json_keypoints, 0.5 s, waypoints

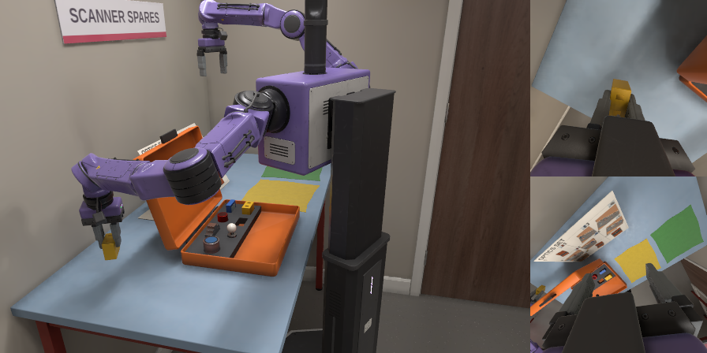R 586 -84 1293, 0 0 -100, 0 -100 0, 94. L 323 545 928, 10 -9 -99, -62 -78 1, 29. Base. Camera -596 935 1453, 63 -69 -36, -75 -67 -2
{"right": {"points": [586.6, -83.8, 1413.3, 586.2, -26.8, 1293.3, 586.2, -140.8, 1293.2]}, "left": {"points": [311.3, 555.9, 1046.6, 308.1, 526.1, 927.8, 338.7, 564.7, 927.5]}, "base": [0.0, 0.0, 0.000]}

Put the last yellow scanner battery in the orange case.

{"right": {"points": [581.2, -82.8, 1415.4, 581.2, -25.8, 1295.4, 581.2, -139.8, 1295.4]}, "left": {"points": [306.9, 555.8, 1047.8, 307.5, 530.2, 928.9, 332.1, 561.1, 929.0]}, "base": [-94.1, -2.2, 0.039]}
